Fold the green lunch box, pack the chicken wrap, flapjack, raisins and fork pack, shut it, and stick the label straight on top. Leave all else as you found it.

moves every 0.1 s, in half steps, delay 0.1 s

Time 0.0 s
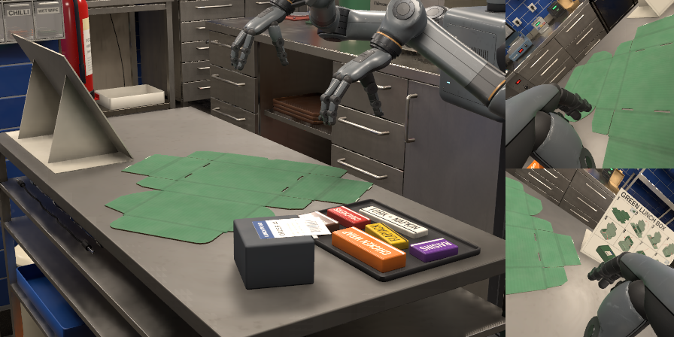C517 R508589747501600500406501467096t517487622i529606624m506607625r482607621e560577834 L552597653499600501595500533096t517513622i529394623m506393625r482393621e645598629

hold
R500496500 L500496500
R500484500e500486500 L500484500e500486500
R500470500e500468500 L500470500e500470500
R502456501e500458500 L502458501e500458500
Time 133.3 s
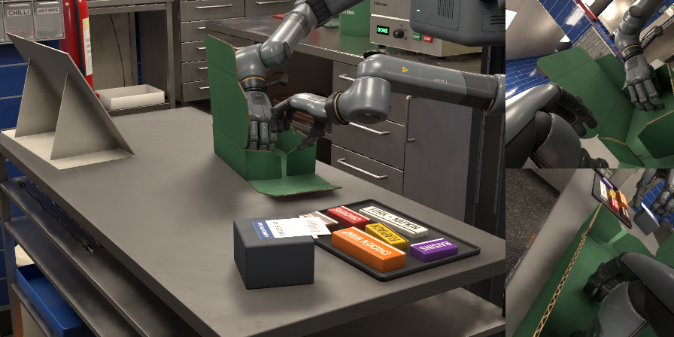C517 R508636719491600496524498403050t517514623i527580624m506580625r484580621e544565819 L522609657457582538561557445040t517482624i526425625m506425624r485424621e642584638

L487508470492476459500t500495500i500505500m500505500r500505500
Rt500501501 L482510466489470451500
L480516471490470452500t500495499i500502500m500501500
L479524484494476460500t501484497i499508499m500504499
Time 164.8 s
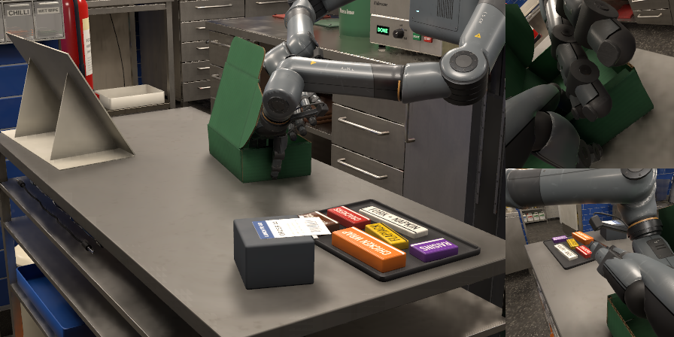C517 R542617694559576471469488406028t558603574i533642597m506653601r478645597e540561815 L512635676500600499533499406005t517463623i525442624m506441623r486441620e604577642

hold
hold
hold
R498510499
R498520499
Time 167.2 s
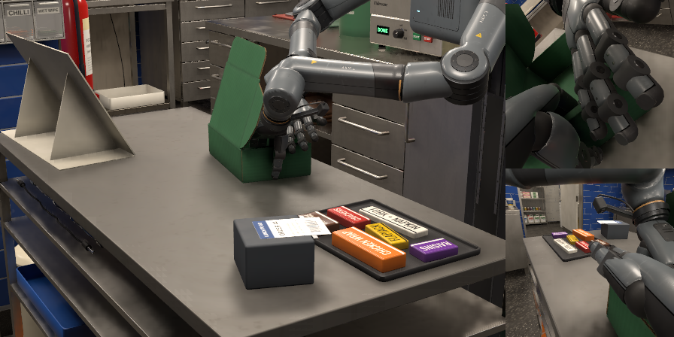C517 R542627692554578468471481406028t558603574i533642597m506653601r478648592e543568813 L512635676500600499533499406015t516467623i525437625m506436624r486436621e604577642

L497482501i501493500m500495500
Rr501488513 L497466501i500499500m500499500r500498500
Rr502486515 L497444501
Rr502486515 L498428499t500501500
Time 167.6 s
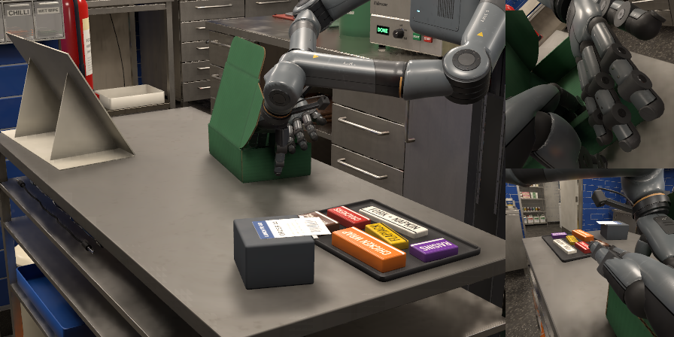C517 R542627692554578468471481406028t558603574i533642597m506653601r478647594e543568813 L512630676500600499533499406035t517478624i526426625m506428624r485428621e604576641

Rr502486515 L496426500502498505500
L491432505505494513500
L483444510512486527500
Rr501487513 L473454512517482540500
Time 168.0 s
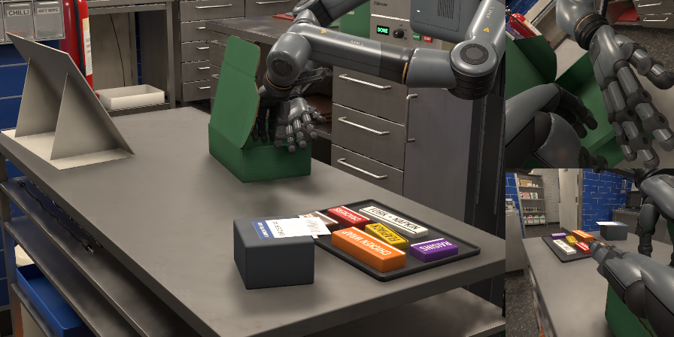C517 R542627692554578467471481406028t558603574i533642597m506653601r478646595e543568813 L512614677495600500535502406035t517479624i526427625m506428625r485427621e607573637

L463466505516484538500
L455478498510490526500
Rr502486513 L451492492506494511500
L451502487
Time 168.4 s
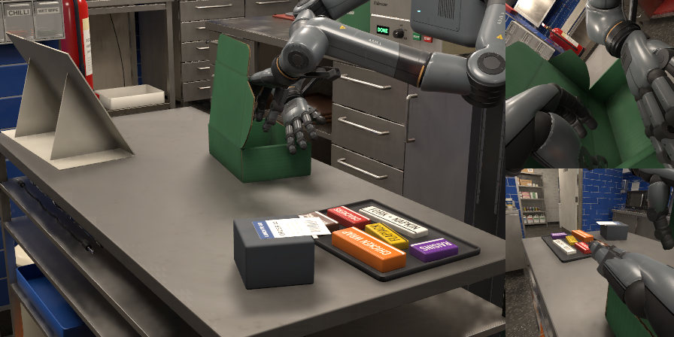C517 R542627692554578467471481406028t558603574i533642597m506653601r478645596e543568813 L505606679470595508542521412035t517479624i526427625m506428625r485428621e613577637

L460506487r500499500
Rr502486513 L475506491
Rr501488512 L511502500r500498500
L544498504
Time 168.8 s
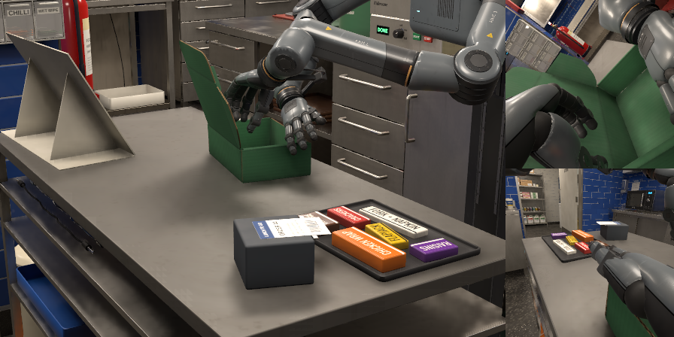C517 R542627692554578467471481406028t558603574i533642597m506653601r478643598e543568813 L498606676468594509543523413035t517479624i526427625m506428625r485428621e607576639

L561496485500496496500
L563494460500492491500
L555490430498486484500
L547486409499482478500r500501500
